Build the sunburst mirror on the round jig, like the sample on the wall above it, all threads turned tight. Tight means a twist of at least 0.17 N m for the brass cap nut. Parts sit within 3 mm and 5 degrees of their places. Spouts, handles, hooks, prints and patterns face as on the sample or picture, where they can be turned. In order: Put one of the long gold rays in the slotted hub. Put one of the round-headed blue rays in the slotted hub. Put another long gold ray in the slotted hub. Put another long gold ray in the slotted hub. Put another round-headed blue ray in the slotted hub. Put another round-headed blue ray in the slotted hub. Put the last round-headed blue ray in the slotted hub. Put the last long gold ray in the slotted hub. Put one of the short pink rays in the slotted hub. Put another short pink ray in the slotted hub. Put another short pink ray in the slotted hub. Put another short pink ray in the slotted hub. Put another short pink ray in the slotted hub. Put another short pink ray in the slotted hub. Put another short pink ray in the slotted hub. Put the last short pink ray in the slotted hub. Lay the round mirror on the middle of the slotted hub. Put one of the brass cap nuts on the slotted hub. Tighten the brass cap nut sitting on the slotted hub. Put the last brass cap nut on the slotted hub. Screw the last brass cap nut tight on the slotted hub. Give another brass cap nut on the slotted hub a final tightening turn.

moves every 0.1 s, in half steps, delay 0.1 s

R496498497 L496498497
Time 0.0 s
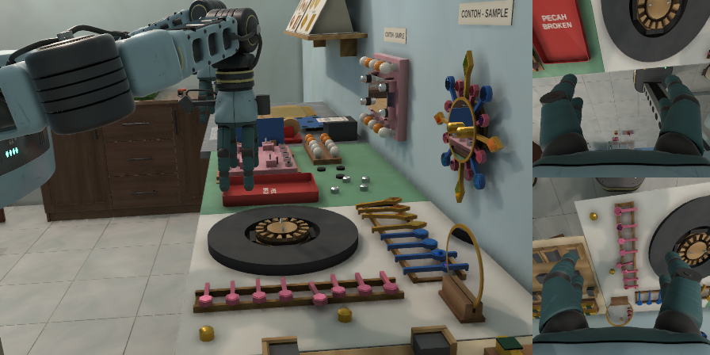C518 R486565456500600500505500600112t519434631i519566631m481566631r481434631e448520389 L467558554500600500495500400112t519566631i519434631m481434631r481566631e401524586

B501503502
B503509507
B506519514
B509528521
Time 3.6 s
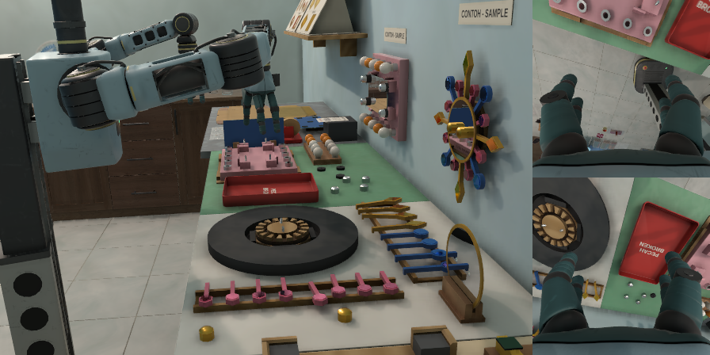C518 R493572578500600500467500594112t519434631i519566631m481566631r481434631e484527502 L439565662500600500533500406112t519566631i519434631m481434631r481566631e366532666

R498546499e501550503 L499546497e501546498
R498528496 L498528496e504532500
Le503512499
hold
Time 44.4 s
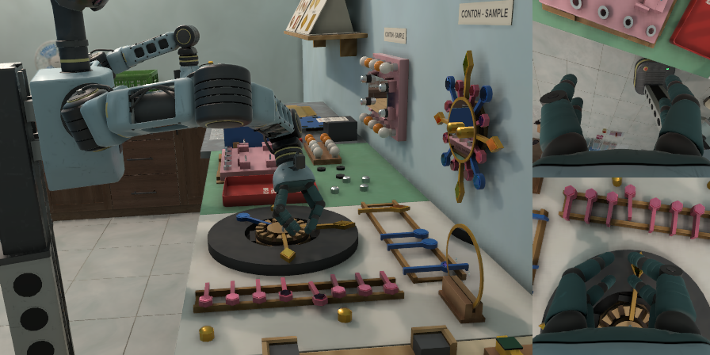C518 R517607496517582446405499469017t519484631i519516631m481517631r481483631e480535460 L439571662500600500533500406112t519566631i519434631m481434631r481566631e366538666

R659498512499396498500
R664498515501392497500
R664504515501390497500
R662510513501392496500
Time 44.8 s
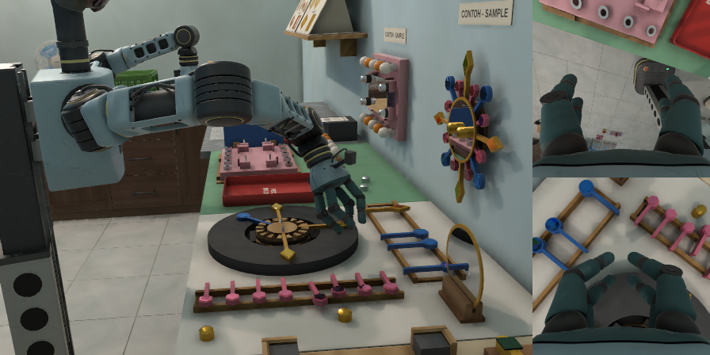C518 R544607499543583464437499423017t519484631i519516631m481517631r481483631e480536460 L439571662500600500533500406112t519566631i519434631m481434631r481566631e366539666

R649516511501400496500
R631520510501412496500
R604520509503428495500
R578518507503446495500
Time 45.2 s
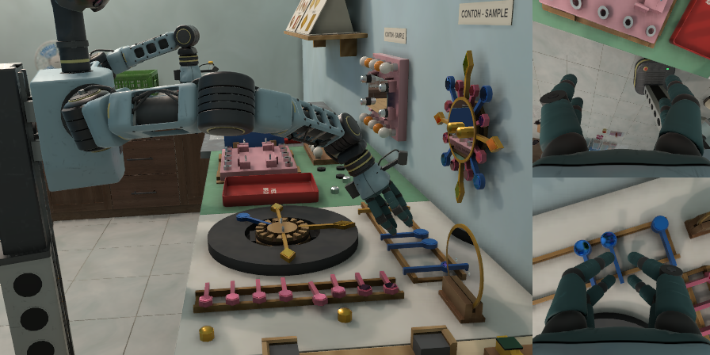C518 R568610502555583491486499401017t519484631i519516631m481517631r481483631e482541462 L439571662500600500533500406112t519566631i519434631m481434631r481566631e366539666

R547510504503466495500
hold
hold
R499500498
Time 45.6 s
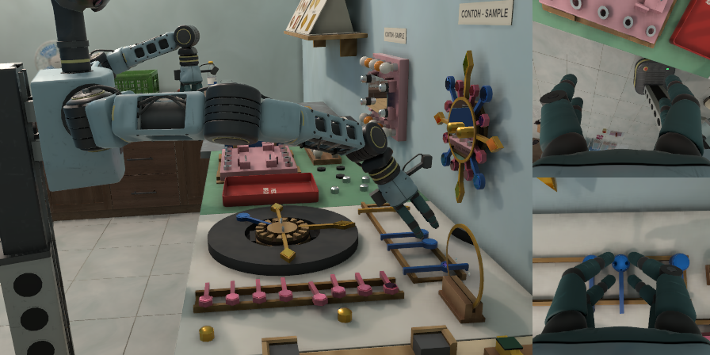C518 R577612504557582503505500400017t519484631i519516631m481517631r481483631e482544464 L439571662500600500533500406112t519566631i519434631m481434631r481566631e366539666

hold
hold
hold
R497510499e502500508
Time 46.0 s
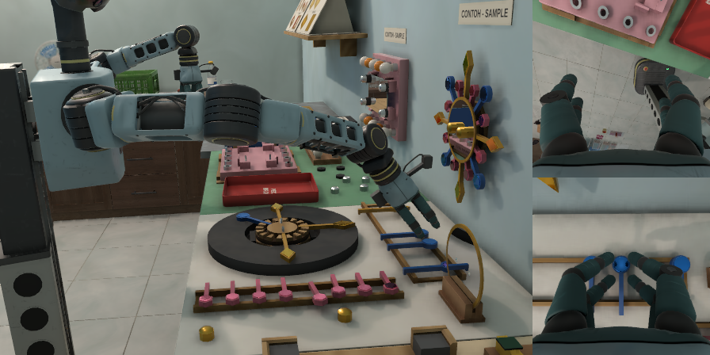C518 R577612504557582503506500400017t519484631i519516631m481517631r481483631e482544464 L439571662500600500533500406112t519566631i519434631m481434631r481566631e366539666

R497522499
R497532499
R497534499t500506500i500495500m500495500r500505500
R497528499
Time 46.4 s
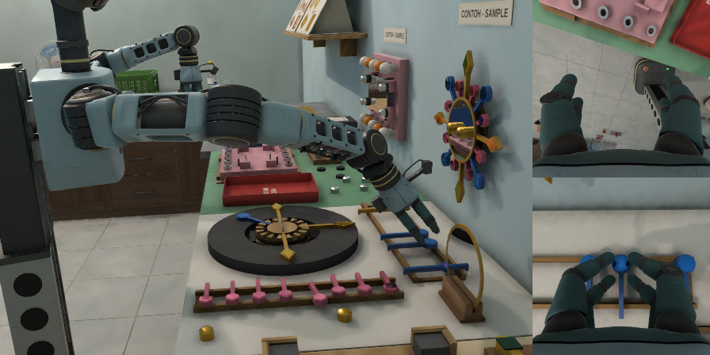C518 R577617504557582503506500400015t519484631i519516631m481516631r481484631e483545465 L439571662500600500533500406112t519566631i519434631m481434631r481566631e366538666

R497518499t500506500i500495500r500505500
R497510499t500506500i500495500m500495500r500506500
Rt500506500i500495500m500495500r500505500
Rt500506500i500495500m500495500r500506500
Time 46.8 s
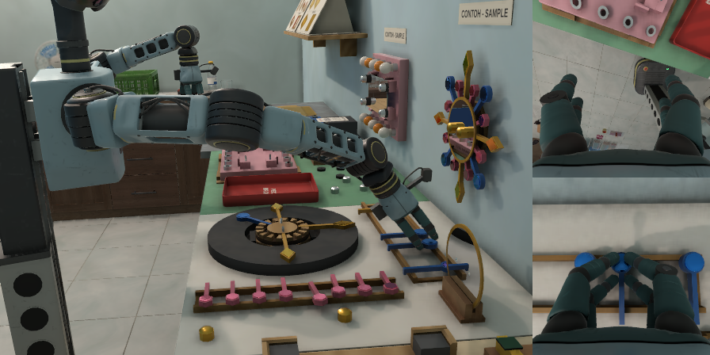C518 R577619504557582503505500400001t519492632i519510631m481511631r481490632e483546466 L439571662500600500533500406112t519566631i519434631m481434631r481566631e366539666

R497496499i500495500m500501500r500500499
R497486499t500503498i500496498m500495498r500505497
R496474499500502500500t500503498i500495497m500494497r500507497
R481458500500508500500
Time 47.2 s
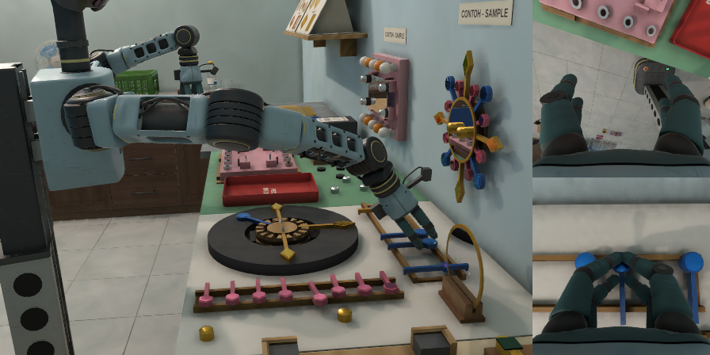C518 R577618504557582503505500400000t519495631i519508631m481511631r481490631e483545465 L439571662500600500533500406112t519566631i519434631m481434631r481566631e366538666

R461448502500516500500r500506498
R434442504500528500500
R408442506500540500500
R381458509500550500500
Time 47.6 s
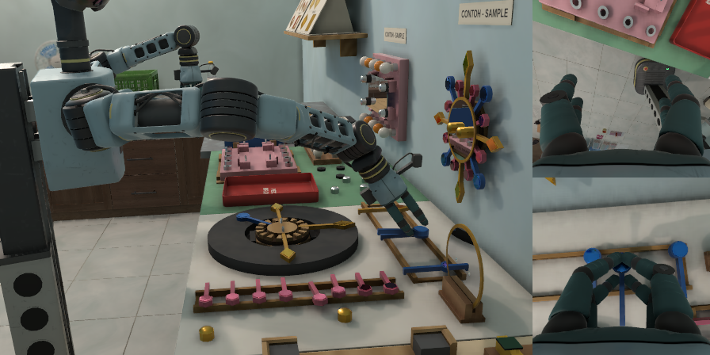C518 R568609504557582496492500400000t519495631i519508631m481511631r481491631e480539460 L439571662500600500533500406112t519566631i519434631m481434631r481566631e366539666

R363476510500560500500e486482477
R352496511500564500500
R351508512498566501500
R360518509499562503500
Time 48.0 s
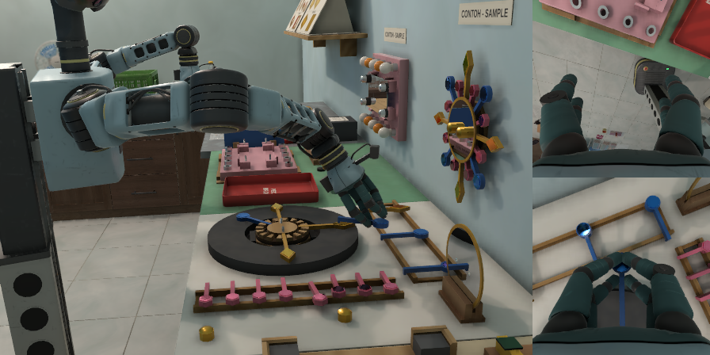C518 R545607506553582477459501409000t519495631i519508631m481511631r481491631e478537456 L439571662500600500533500406112t519566631i519434631m481434631r481566631e366538666

R375524509499556503500
R399524505499544503500
R423520504499534503500t500502499i500497499
R452514501
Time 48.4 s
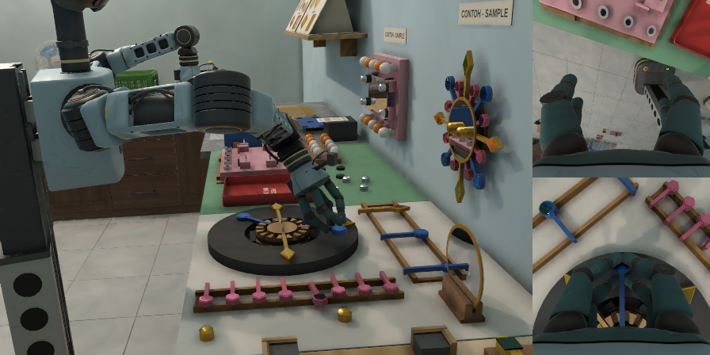C518 R527611507545582464436500423000t519495631i519508631m481511631r481491631e480538459 L439571662500600500533500406112t519566631i519434631m481434631r481566631e366538666

hold
R489504499500504500500
hold
R497500499
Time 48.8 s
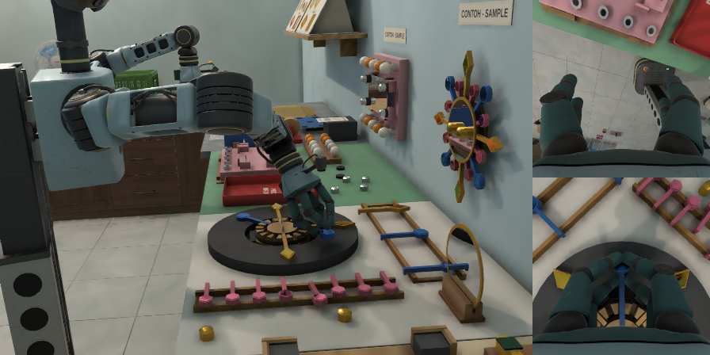C518 R524612507543582461433500426000t519495631i519508631m481511631r481491631e480538460 L439571662500600500533500406112t519566631i519434631m481434631r481566631e366538666

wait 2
R499506498
R499514498
R499520498
R499520498
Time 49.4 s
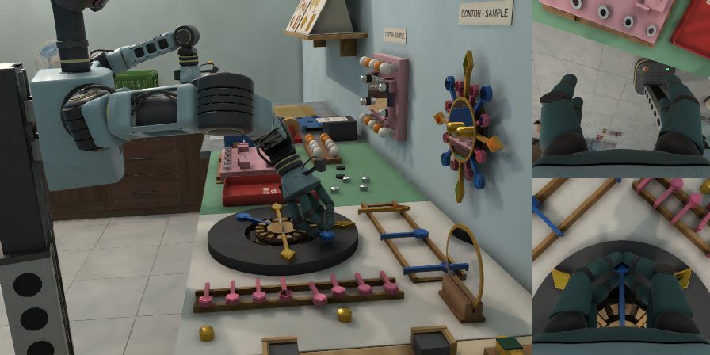C518 R524613507543582461433500426000t519495631i519508631m481511631r481491631e480539460 L439571662500600500533500406112t519566631i519434631m481434631r481566631e366538666

R499516498i500497498
R499512498
Rt500499499i500499499m500497498r500503498
Rt500494500i500504500m500501499r500498499
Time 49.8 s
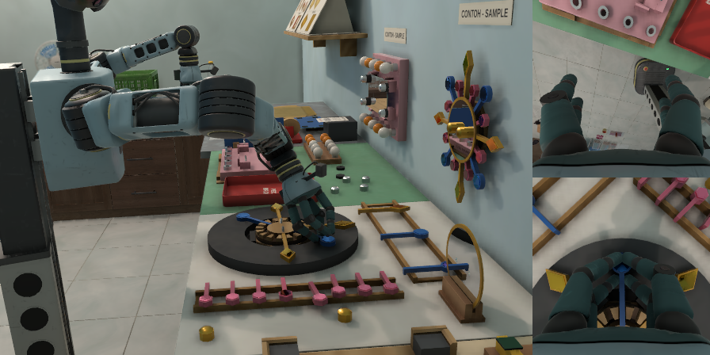C518 R524616507543582461433500426000t519494631i519508630m481511631r481491631e481540461 L439571662500600500533500406112t519566631i519434631m481434631r481566631e366538666

Rt500490500i500507501m500503500r500495500
Rm500504501
R497502499i500504501m500504501r500495501
Rt500499500m500504501r500495501
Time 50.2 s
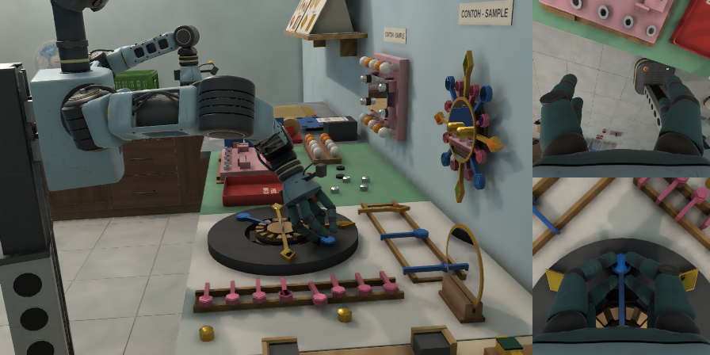C518 R524616507543582461433500426013t519485631i519514631m481512630r481488630e481540461 L439571662500600500533500406112t519566631i519434631m481434631r481566631e366538666

R497498499m500505501r500495501
R499494496r500495501
R499484496
R499472498t500498500i500502499m500503500r500497500
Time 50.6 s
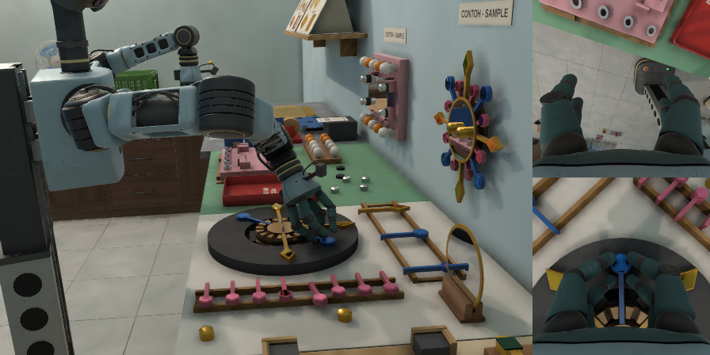C518 R524614507543582462433500426013t519486631i519515631m481516631r481483631e481540460 L439571662500600500533500406112t519566631i519434631m481434631r481566631e366538666

R497464499i500502500m500501500r500499500
R502462499r500501500e496478499
R515466501500492500500i500501500r500501500e496478499
R535472505500484500500e498486501
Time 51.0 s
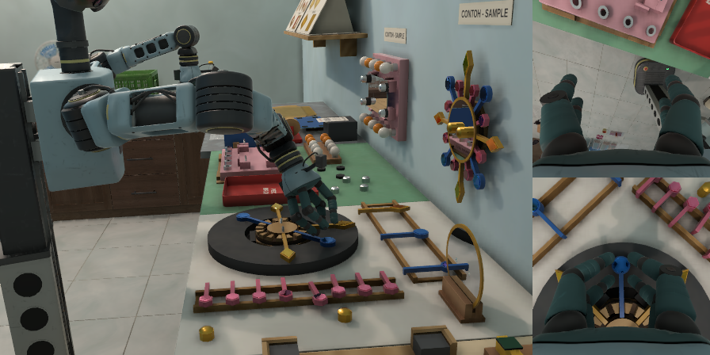C518 R525609507543582462433500425016t519484631i519516631m481517631r481483631e480537459 L439571662500600500533500406112t519566631i519434631m481434631r481566631e366539666

R564482509500472500500e501494502
R588490514500462500500
R613496518500450500500
R631500523500440500500
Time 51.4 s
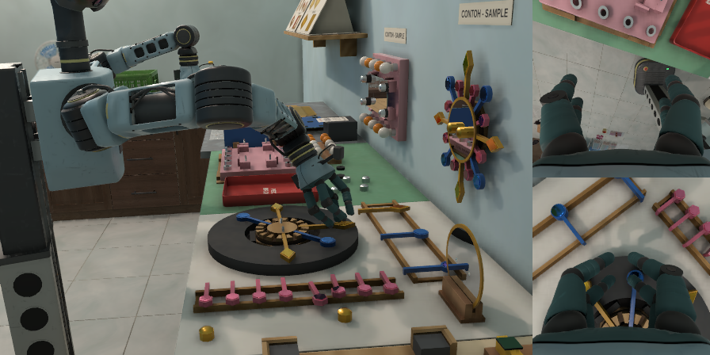C518 R538607510549582471449500414017t519484631i519516631m481517631r481483631e480536460 L439571662500600500533500406112t519566631i519434631m481434631r481566631e366538666

R642506524499434498500
R644510523501434497500
R635516522501438497500
R619520519503444495500
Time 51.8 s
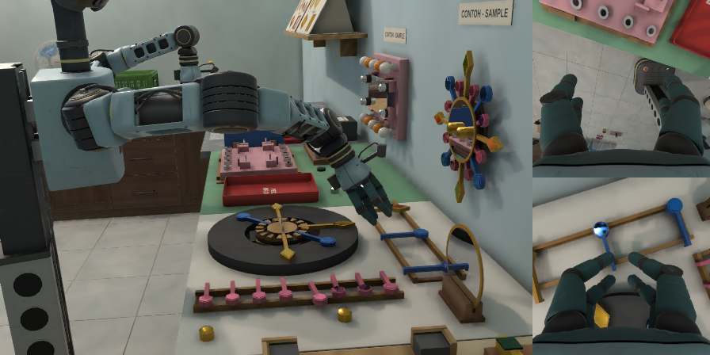C518 R564609515555583491486499401017t519484631i519517631m481517631r481483631e483540465 L439571662500600500533500406112t519566631i519434631m481434631r481566631e366538666

R595520516503456495500
R570518509503466495500
R542510506
R520506502501488497500
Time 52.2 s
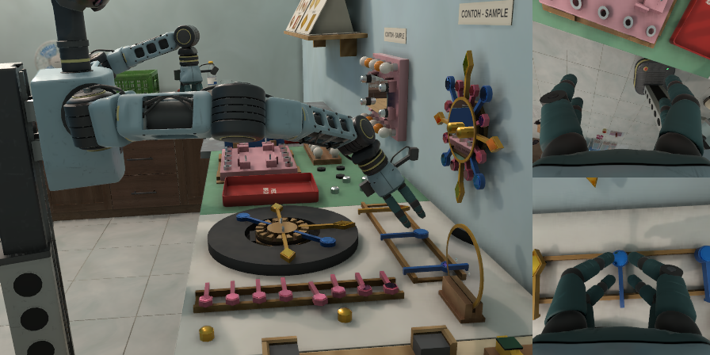C518 R575612517557582502503500400017t519484631i519517631m481517631r481483631e485545471 L439571662500600500533500406112t519566631i519434631m481434631r481566631e366539666

hold
hold
hold
hold
hold
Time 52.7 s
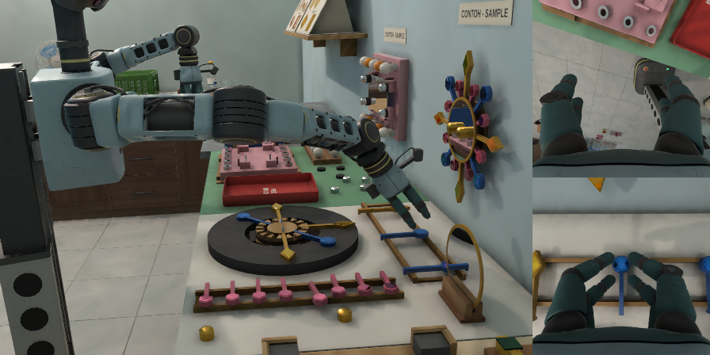C518 R576612517557582503506500400017t519484631i519517631m481517631r481483631e485546472 L439571662500600500533500406112t519566631i519434631m481434631r481566631e366539666

R497510499
R497522499
R497532499
R497534499t500504500i500495500m500495500r500505500
R497528499
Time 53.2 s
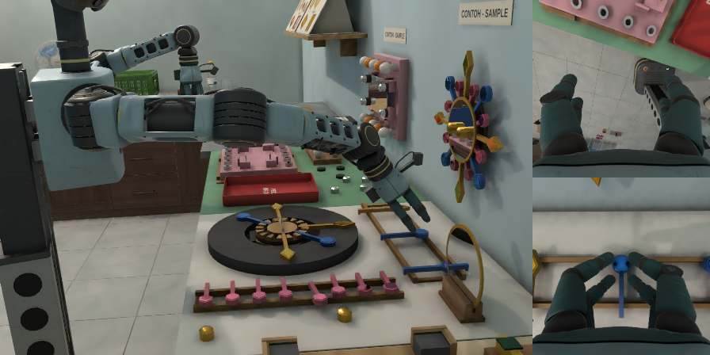C518 R576616517557582503506500400017t519484631i519516631m481517631r481483631e485548472 L439571662500600500533500406112t519566631i519434631m481434631r481566631e366539666

R497518499t500504500i500495500m500495500r500505500
R497510499t500504500i500495500m500495500r500505500
Rt500504500i500495500m500495500r500505500
Rt500504500i500495500m500495500r500505500
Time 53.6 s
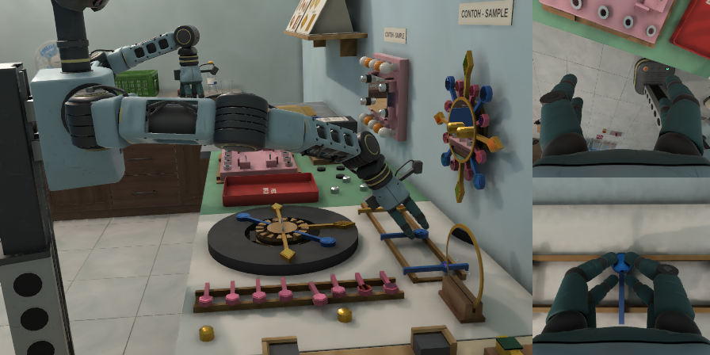C518 R576619517557582504506500400006t519489631i519511631m481511631r481489631e485549473 L439571662500600500533500406112t519566631i519434631m481434631r481566631e366539666

R497498499t500504500i500495500m500500499r500501500
R497486499t500504500i500496500m500500499r500500499
R495474497500504500500t500501500i500499500m500497499r500504499e501482502 Le502494499
R482458495500514500500t500502498i500495497m500491497r500509496
